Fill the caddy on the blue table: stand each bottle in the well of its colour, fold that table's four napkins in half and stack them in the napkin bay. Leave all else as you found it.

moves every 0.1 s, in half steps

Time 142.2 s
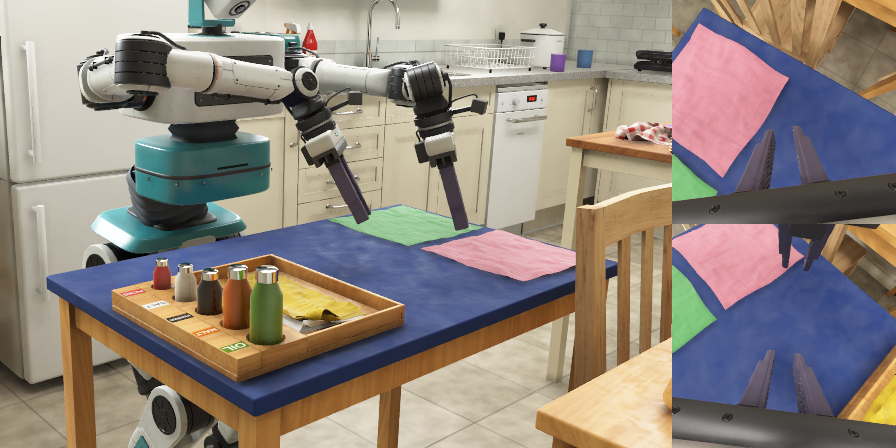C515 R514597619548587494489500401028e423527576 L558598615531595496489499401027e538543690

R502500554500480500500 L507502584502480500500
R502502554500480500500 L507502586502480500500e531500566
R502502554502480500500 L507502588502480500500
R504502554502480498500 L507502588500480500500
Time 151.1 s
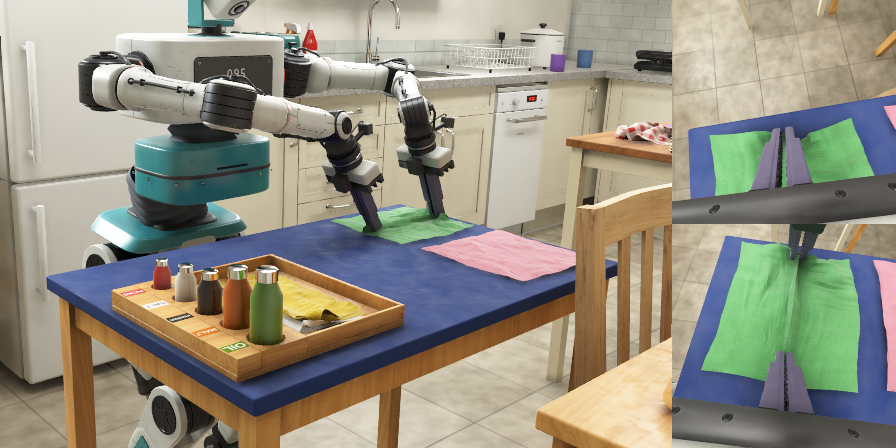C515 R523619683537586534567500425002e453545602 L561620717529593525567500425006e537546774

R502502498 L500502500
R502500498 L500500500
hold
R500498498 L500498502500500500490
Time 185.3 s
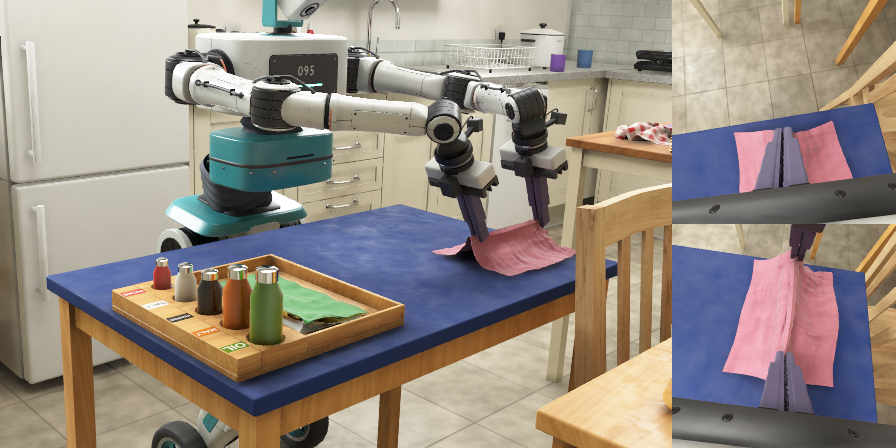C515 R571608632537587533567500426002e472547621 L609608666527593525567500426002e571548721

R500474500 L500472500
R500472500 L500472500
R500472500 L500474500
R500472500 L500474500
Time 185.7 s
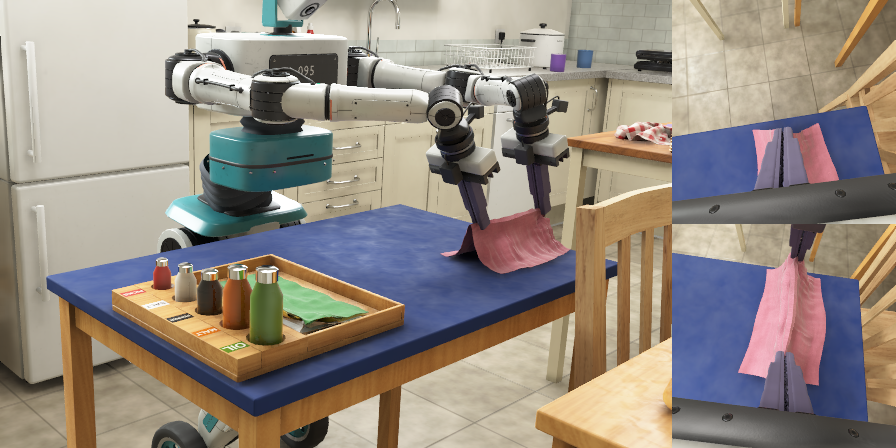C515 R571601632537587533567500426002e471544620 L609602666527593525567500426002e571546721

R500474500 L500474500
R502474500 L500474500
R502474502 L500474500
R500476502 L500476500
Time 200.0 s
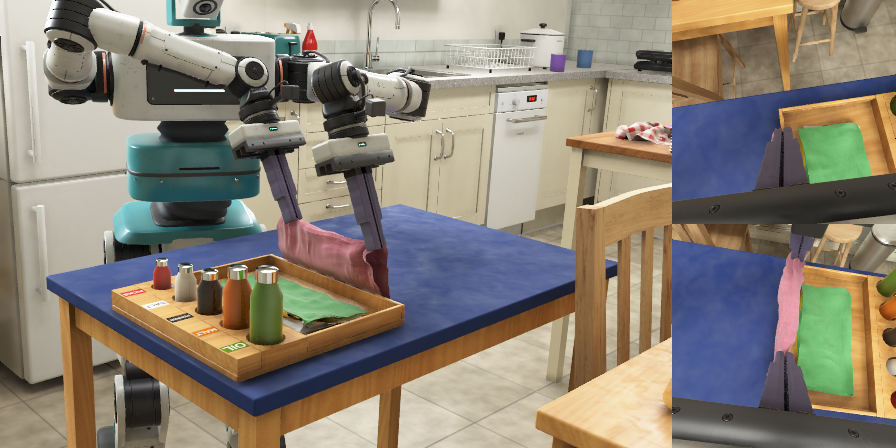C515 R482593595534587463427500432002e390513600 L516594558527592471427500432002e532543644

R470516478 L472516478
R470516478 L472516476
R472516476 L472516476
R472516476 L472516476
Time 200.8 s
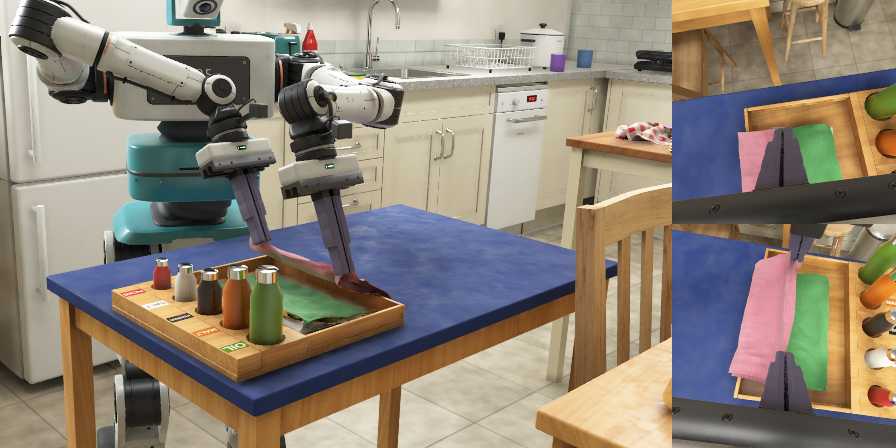C515 R469601584534587463427500432002e377516596 L503601547527592471427500432002e518546634

R474516476 L474514476
R476516478 L476514478
R478516480 L478516478
R478516480 L478518478
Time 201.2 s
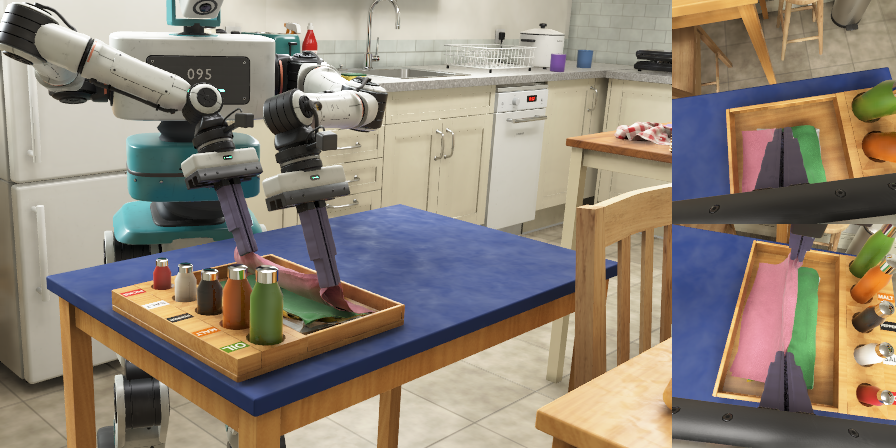C515 R464604579534587463427500432002e372518594 L498605542527592471427500432002e510547631

R478516480 L478516480
R478516480 L478516482
R480516482 L480516482
R483516483e486504499 L483516483
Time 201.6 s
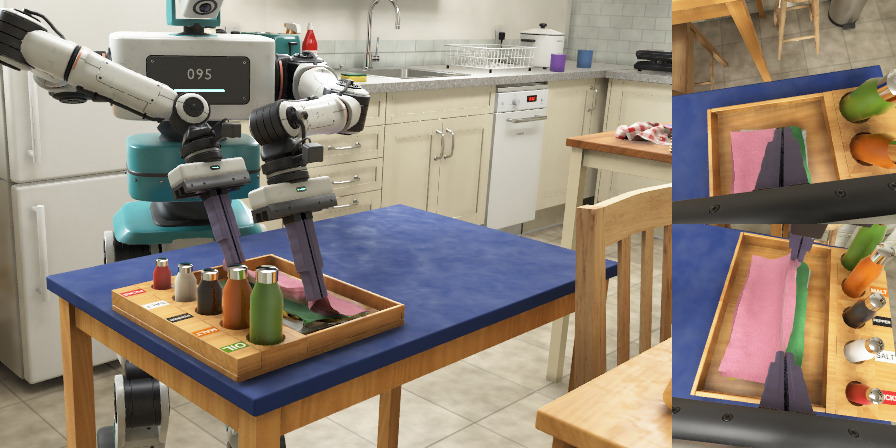C515 R459608575534587464427500432002e367520593 L493608538527592471427500432002e502548628

R485516485 L485516485
R487514487 L487516487
R485516487 L487514487
R489514489 L489512489
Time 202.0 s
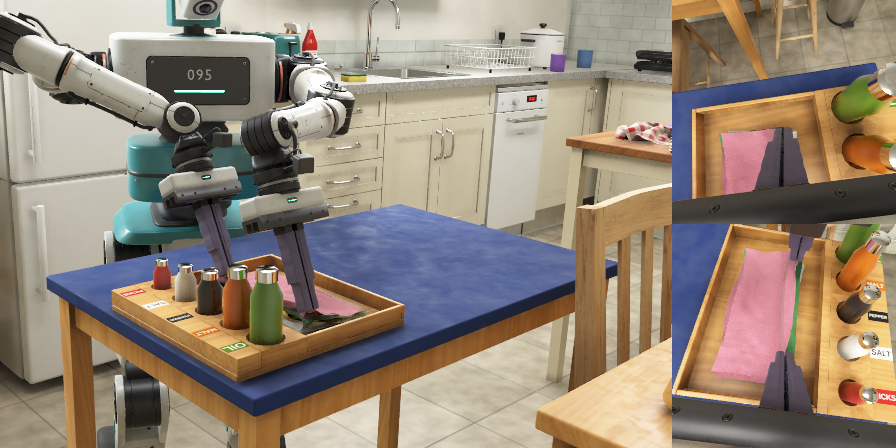C515 R456611572534587463427500432002e365522593 L491611536527592471427500432002e495549627

R494506495
R498502498 L498502498
R500500500
hold
R500500500500500500526 L500500500500500500527
R498500498 L498500498
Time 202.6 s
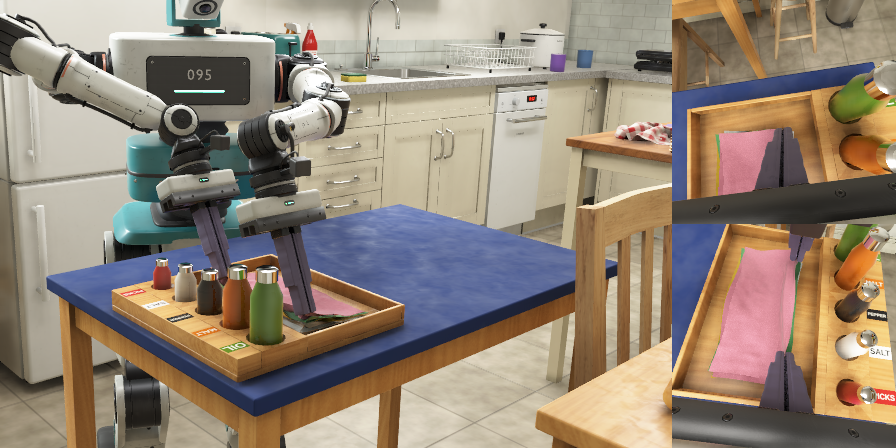C515 R455612571534587463427500432002e364523593 L490612535527592471427500432002e493549626

R496500494 L496500494
R494500495 L493498493
R494500495 L493498493
L496500496
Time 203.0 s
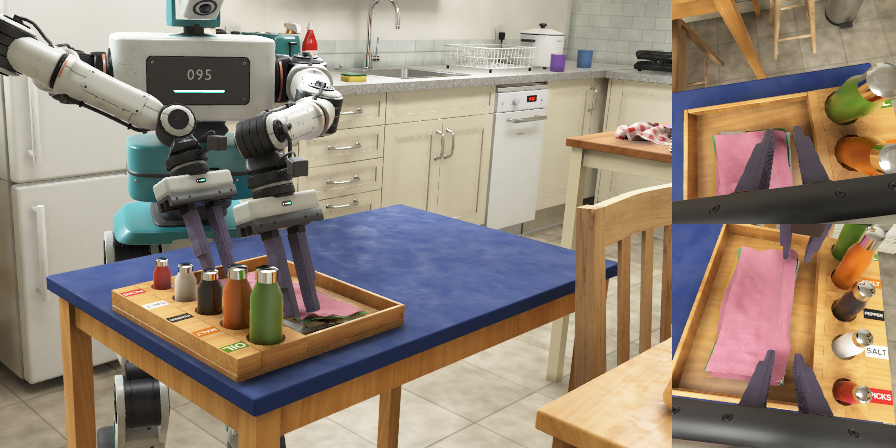C515 R454612570534587463427500432028e363523593 L489612533527592471427500432029e489549626

hold
hold
hold
R500490500 L500490500
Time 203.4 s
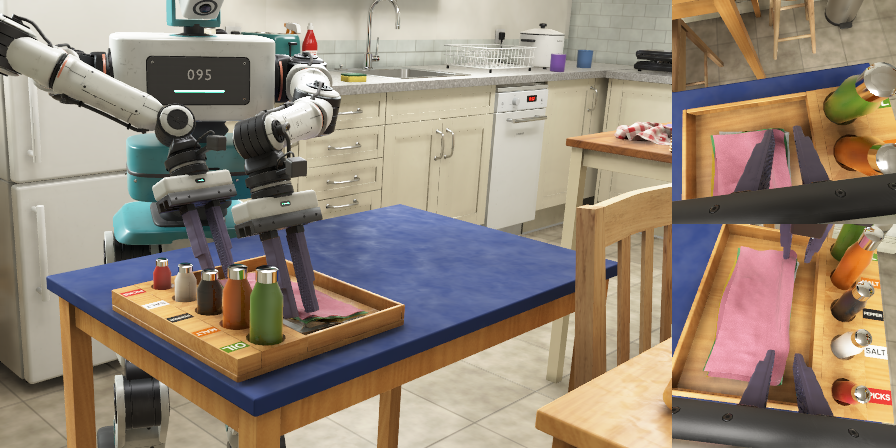C515 R454612570534587463427500432028e363523593 L488612533527592471427500432029e489549626

R500480500 L500482500
R500474500 L502476500
R500474500 L502474500
R502472502 L502472502
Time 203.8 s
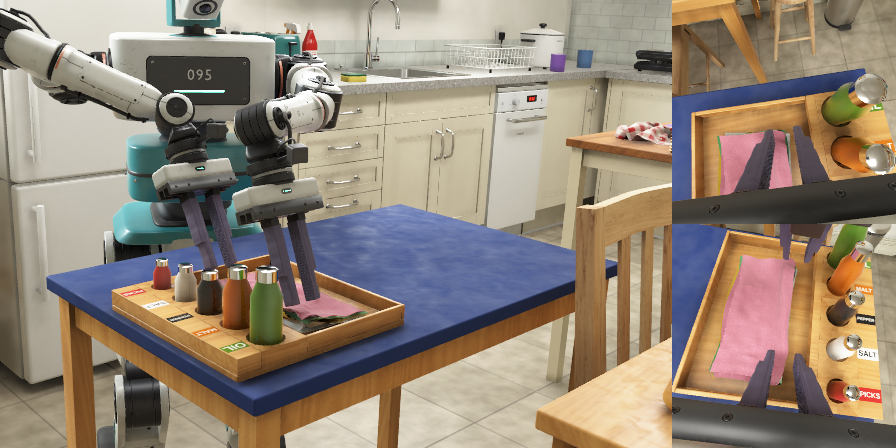C515 R454606570534587463427500432028e361520593 L488607533527592471427500432029e489546626

R502470502e498478506 L502470502
R502470502 L502470502
R504470504502500500500 L502470504
R504470504 L504470504
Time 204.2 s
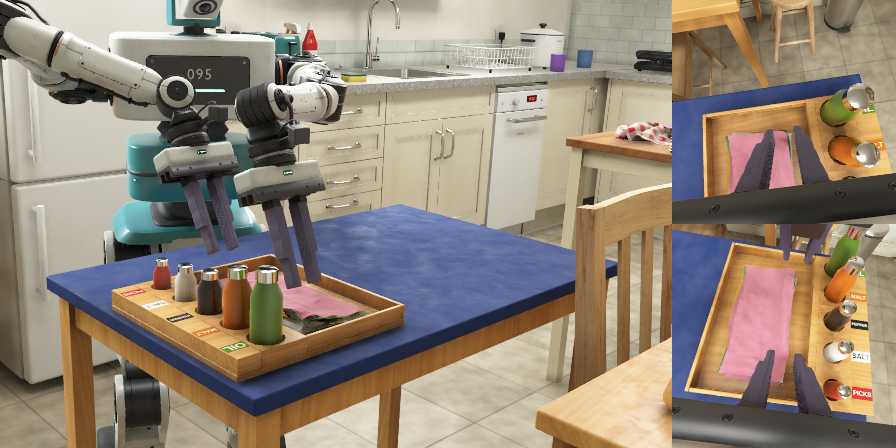C515 R455599571534587464427500432028e361516595 L489600534527592471427500432029e491543626

R504472504 L504470504
R504474506 L504474506
R506476505 L506478505
R507480507 L507478509
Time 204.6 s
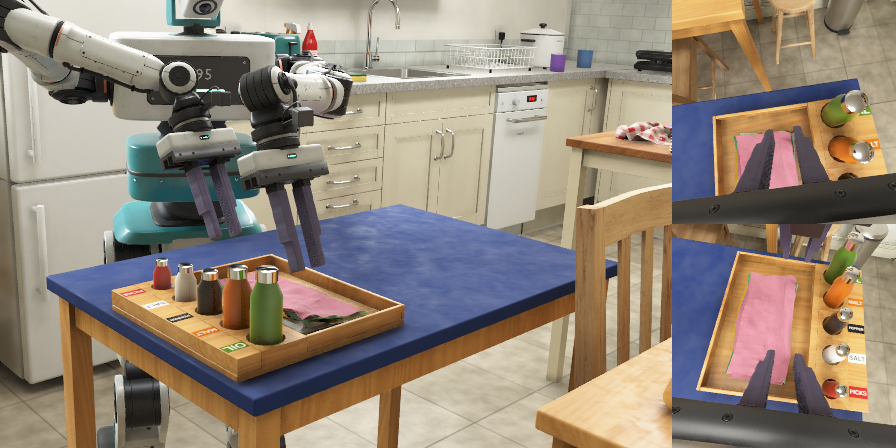C515 R456594572534587464427500432028e361514596 L490594535527592471427500432029e494541626

R505480510500498500500 L509478513500498500500e524484504
R505478516500496500500 L511480517500496502500
R503478518502496502500 L514480521502494502500
R504480522502494504500 L514480527504494502500
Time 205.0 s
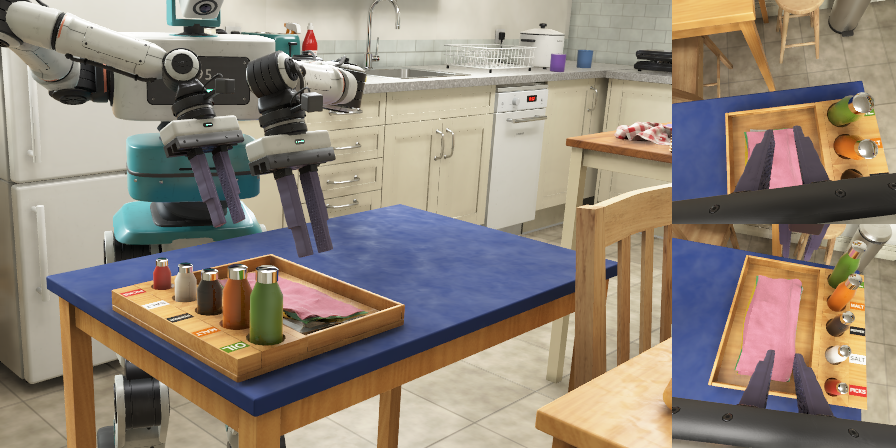C515 R457589575534587466429500430028e361511597 L493590539527592472429500429029e500538627

R504480526502492502500 L517480531504492502500
R502480530504490504500 L521480536502490504500
R501480532504490504540e501484508 L521480540502490504540
R503480536504488504540 L524480546504488504540
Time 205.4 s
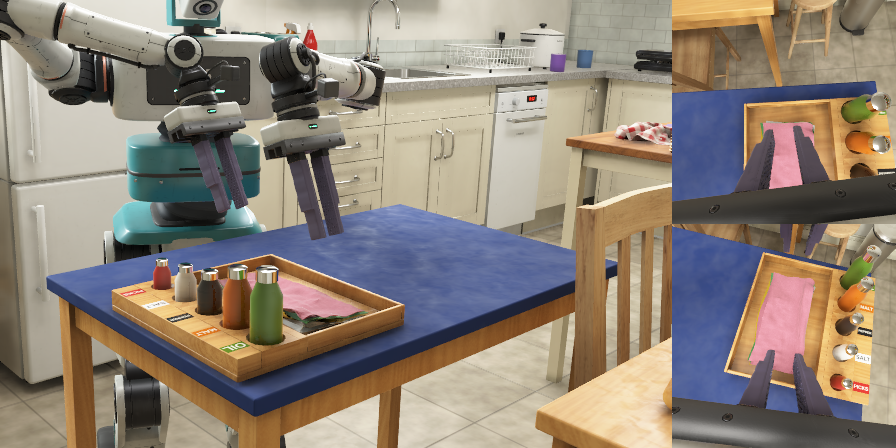C515 R457585581535589470433501425028e361508598 L497586546527593475434500425029e509537630

R501482538504486506540 L524482552506486505540
R501484540504484506540 L527484556505484508540
R502484544504484506540 L529484560504484506540
R500484546505484508540 L529484566506484505540
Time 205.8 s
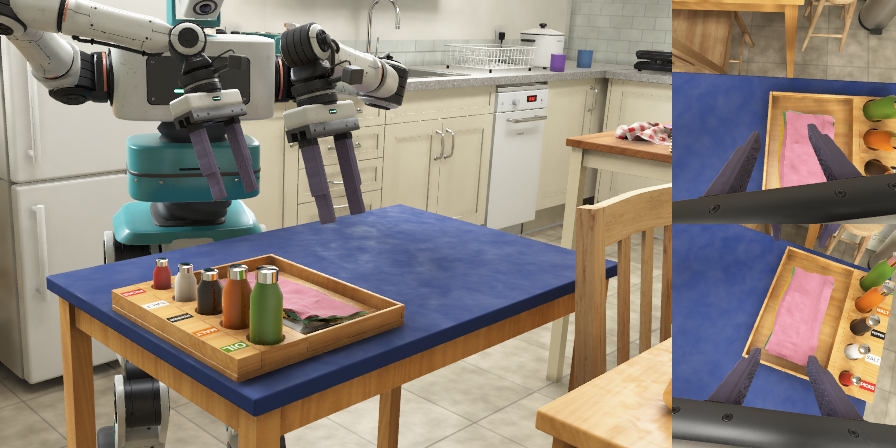C515 R458581590534591477442500418068e361507599 L503582559526595481442499418070e520537635

R500486548505482508540 L530486570507482507540e553490536
R502488548505480508540 L532488572505480508536e556474542
R502488548505480510537 L532488576507480507500e556470550
R502490548505480510500 L532490578507480509500e555464556
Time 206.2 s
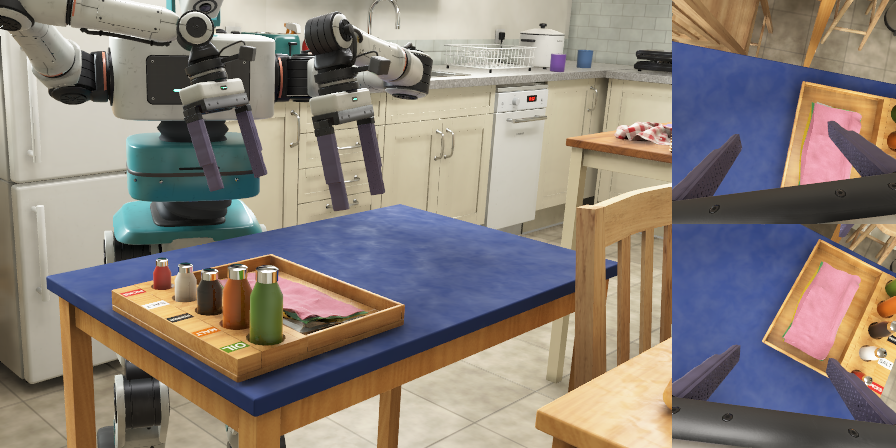C515 R458578602530594485457500410128e364505600 L510578577522597489456500410128e532533645

R502492548505480510500 L533492580505480510500e553460562
R502492548505480510500 L533492582505480510500e549474562
R502492546505480510500 L531492584505480510500e546478566
R502494546503480510500 L531494584505478510500e544486569
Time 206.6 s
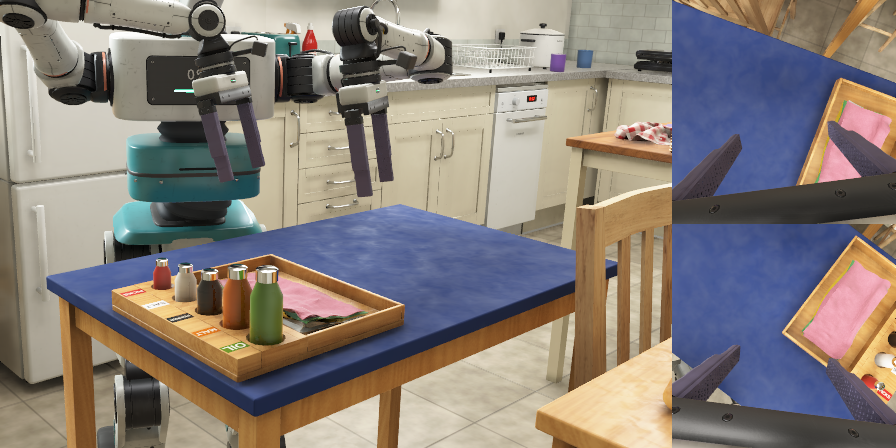C515 R458576612525596493471500404128e368504600 L518577595517598494471499404128e544526659

R504496546503480508500 L529496582505480510500e540498567
R506498544503482508500 L529498580505480510500
R505498540503482510500 L526498578503480508500
R505498538503482510500 L524498576503482508500
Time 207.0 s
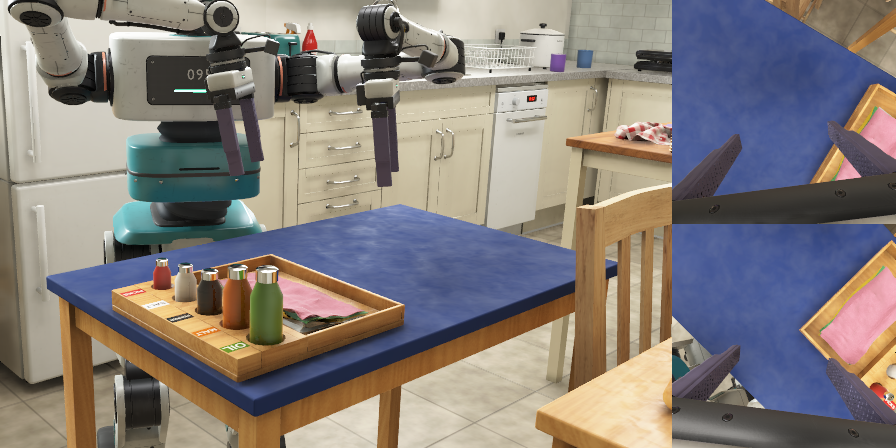C515 R460576622519598497485500401128e374503601 L524576612511599497486499401128e552527675

R505500536501484508500 L522498572503484508500
R505500532501484508500 L522500566503484508500
R504500528500486506500 L519500561502486506500
R503500518500492504500 L511500537502492504500
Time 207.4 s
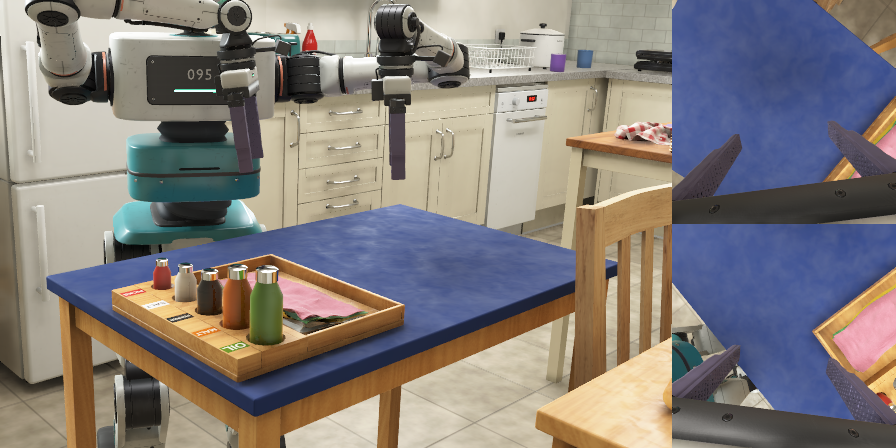C515 R460576628514599499496500400128e380502602 L528576626506600499497499400128e557531689

R500500506
hold
hold
hold
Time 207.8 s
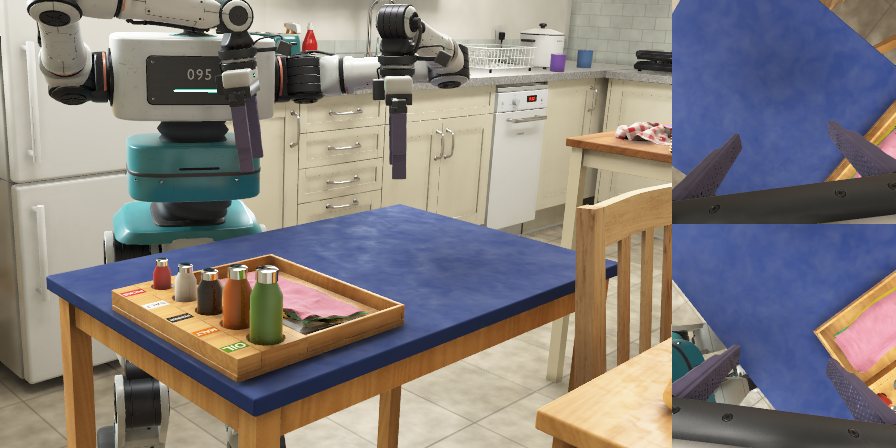C515 R461576629514599500497500400128e381502603 L528576627506600500497500400128e557531690

hold
hold
hold
hold
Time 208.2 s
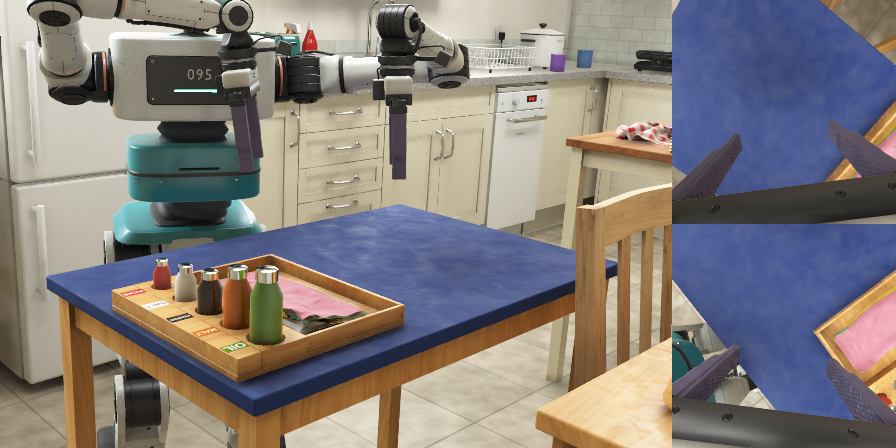C515 R461576629514599500497500400128e381502603 L528576627506600500497500400128e557531690

hold
